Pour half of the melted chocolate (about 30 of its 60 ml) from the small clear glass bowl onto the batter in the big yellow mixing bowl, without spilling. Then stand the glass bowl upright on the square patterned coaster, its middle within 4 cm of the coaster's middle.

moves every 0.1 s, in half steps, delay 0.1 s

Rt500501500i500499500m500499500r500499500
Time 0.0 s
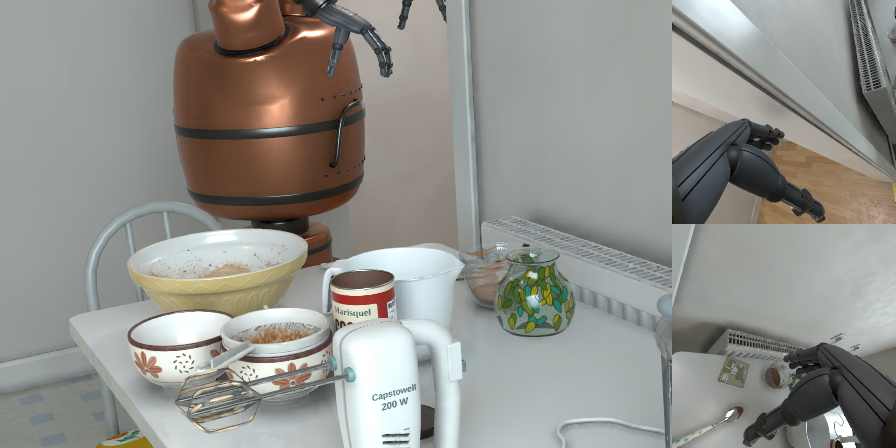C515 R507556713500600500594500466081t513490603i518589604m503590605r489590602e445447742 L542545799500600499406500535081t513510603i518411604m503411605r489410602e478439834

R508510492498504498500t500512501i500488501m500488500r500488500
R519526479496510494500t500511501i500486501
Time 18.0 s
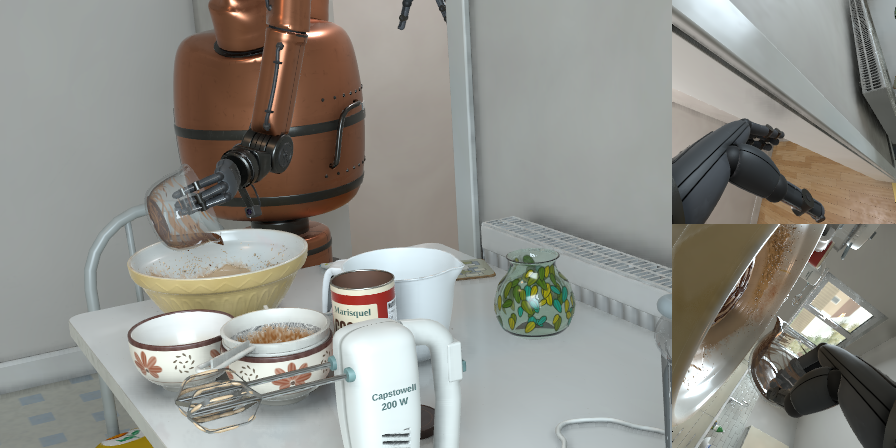C515 R436598666412527461537488408000t513530604i517541604m504542604r489545602e481512719 L542545798500600499406500535081t513510603i518411604m503411605r489410602e478439834

R504494500498500508500
R502494500498500506500
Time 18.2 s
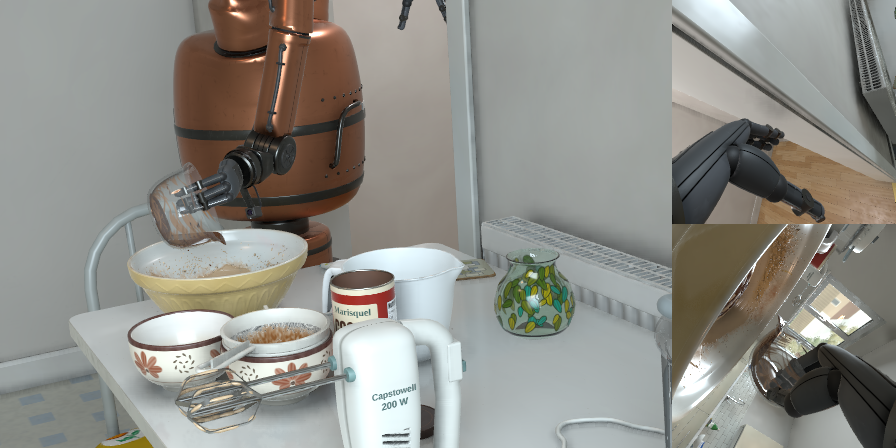C515 R437598666411523461538490408000t513530604i517541604m504542604r489545602e482513720 L542545798500600499406500535081t513510603i518411604m503411605r489410602e478439834

R502496502500500504500
hold
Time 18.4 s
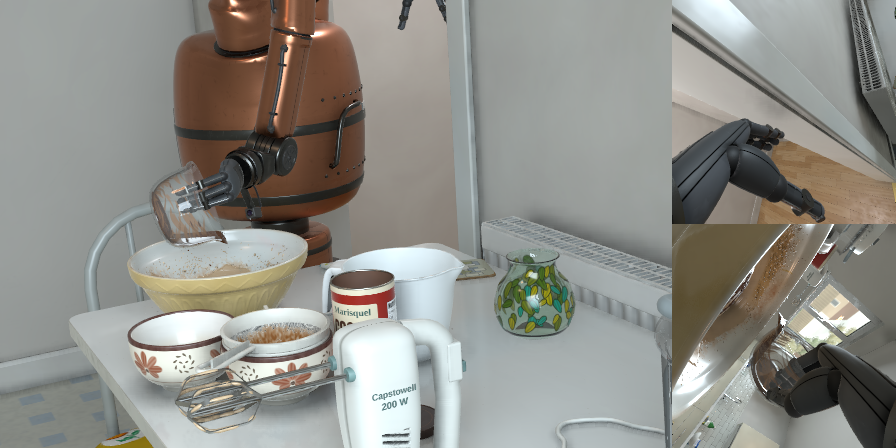C515 R437597666411521461538490408000t513530604i517541604m504541604r490545602e483514720 L542545798500600499406500535081t513510603i518411604m503411605r489410602e478439834

R500498500
hold
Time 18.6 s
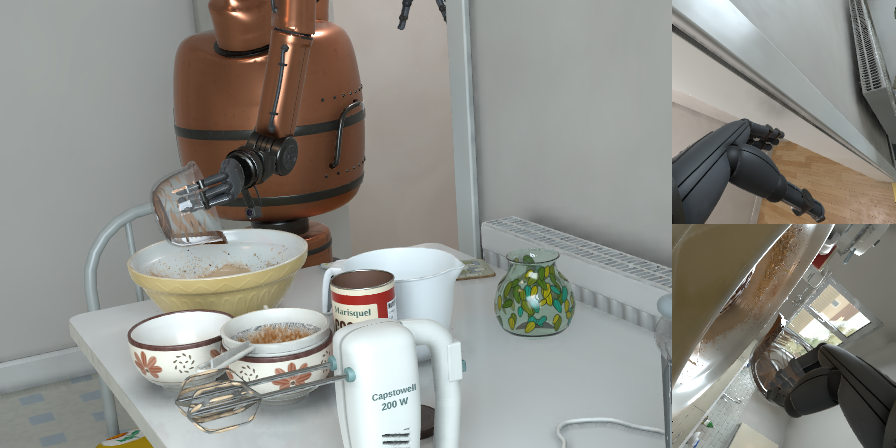C515 R437597666410521461538491408000t513530604i517541604m504541604r490545602e483514720 L542545798500600499406500535081t513510603i518411604m503411605r489410602e478439834

hold
hold
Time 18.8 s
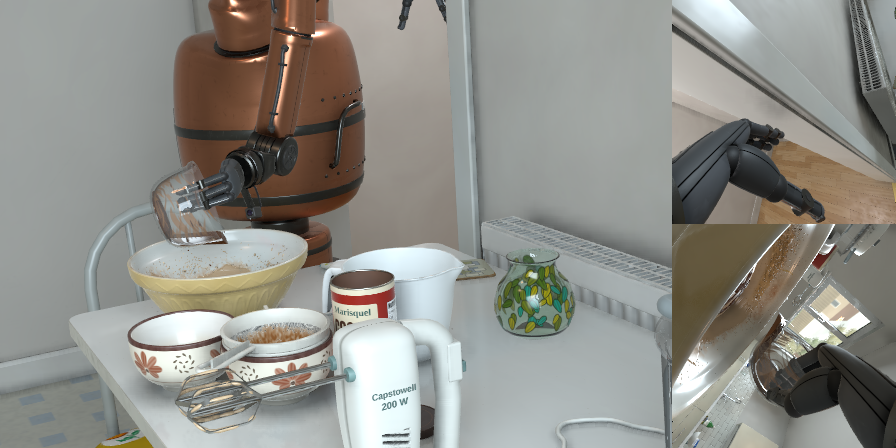C515 R437597666410521461538491408000t513530604i517541604m504541604r490545602e483514720 L542545798500600499406500535081t513510603i518411604m503411605r489410602e478439834

hold
hold
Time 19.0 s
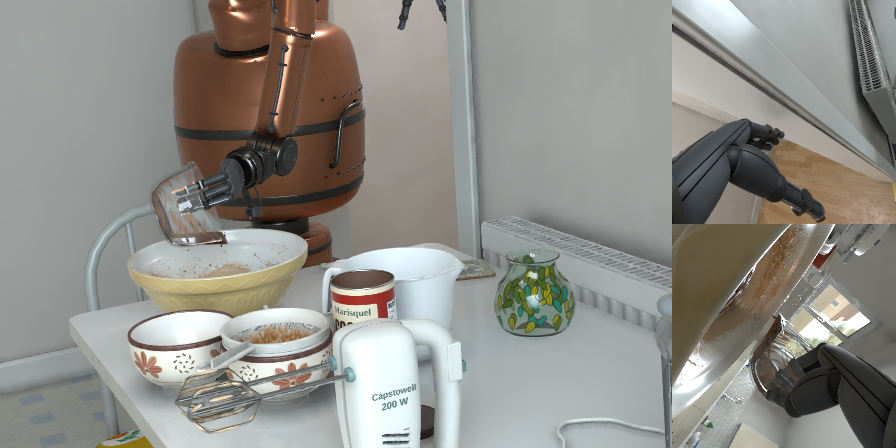C515 R437597666410521461538491408000t513530604i517541604m504541604r490545602e483514720 L542545798500600499406500535081t513510603i518411604m503411605r489410602e478439834

hold
hold
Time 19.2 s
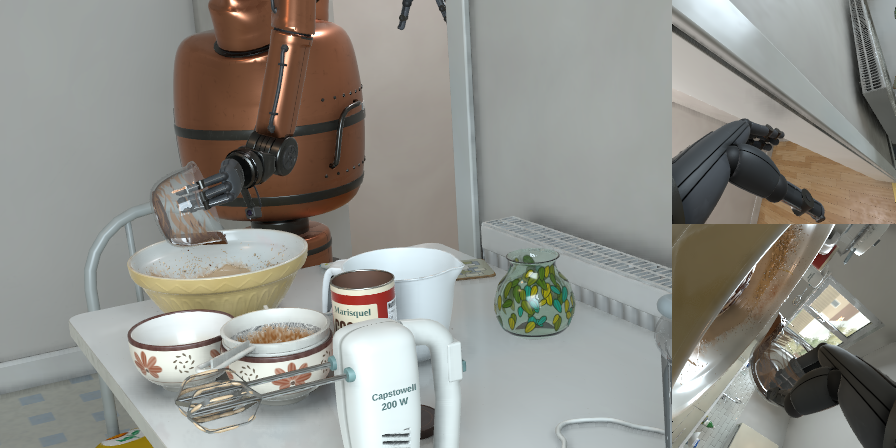C515 R437597666410521461538491408000t513530604i517541604m504541604r490545602e483514720 L542545798500600499406500535081t513510603i518411604m503411605r489410602e478439834

hold
hold
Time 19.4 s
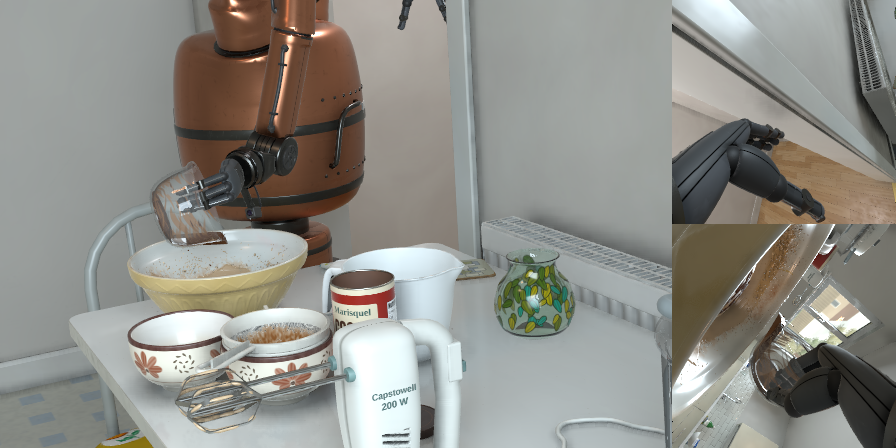C515 R437597666410521461538491408000t513530604i517541604m504541604r490545602e483514720 L542545798500600499406500535081t513510603i518411604m503411605r489410602e478439834

hold
hold
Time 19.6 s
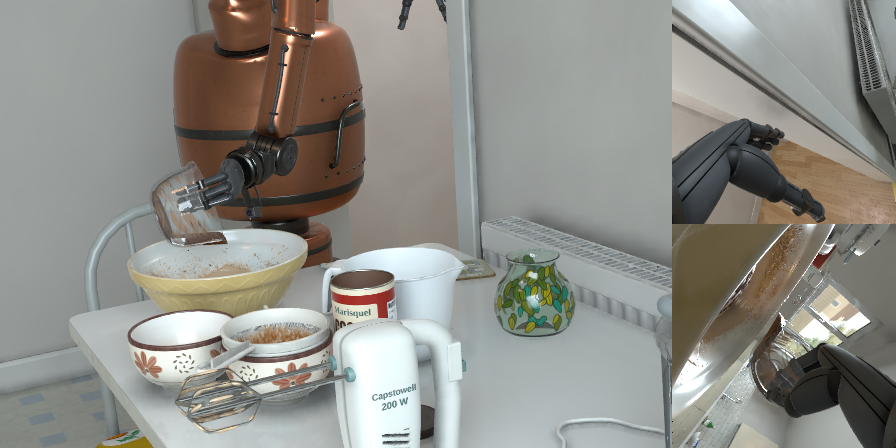C515 R437597666410521461538491408000t513530604i517541604m504541604r490545602e483514720 L542545798500600499406500535081t513510603i518411604m503411605r489410602e478439834

hold
hold
